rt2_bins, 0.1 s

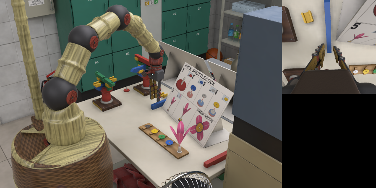R 646 352 73, -1 -1 -100, 12 -99 0, 32. Base. Camera -177 -1082 983, 40 79 -47, 88 -47 -3

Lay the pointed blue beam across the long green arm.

0 128 128 127 128 128 128 193 128 128 128
